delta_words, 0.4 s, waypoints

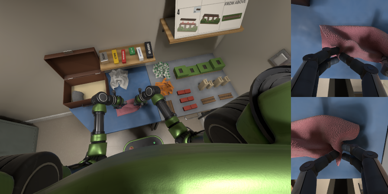R -39 874 331, -7 100 7, 97 5 22, 3, tips 0 -8 141, 12 12 147, -12 10 145. L -183 848 309, 5 99 9, 97 -7 25, 0, tips 0 7 142, 12 -7 145, -12 -7 144. Base. Camera 939, 0 91 41, 100 0 0

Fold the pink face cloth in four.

R left 30 up 32 away 19 tipaway 5 cw 8 tipleft 5 close 3t500518490i500480490m500482491 L left 30 up 33 away 45 tipaway 6 cw 7t500481490i500516492m500515493 B500500500
